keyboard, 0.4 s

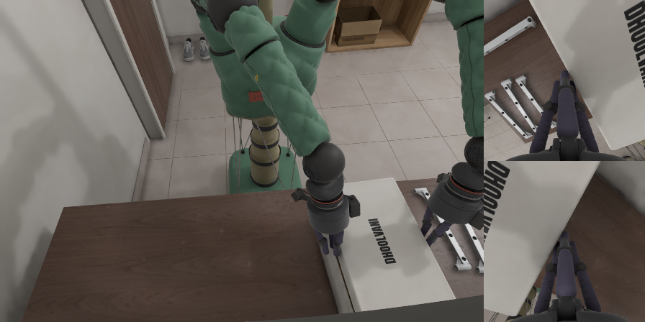R 168 651 229, 17 92 -34, -39 -26 -89, 14. L 396 655 250, -14 95 -29, -98 -17 -7, 14. Camera 818, -5 80 60, 100 6 0

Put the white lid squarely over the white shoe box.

R> a1 f2 L> f2 w1
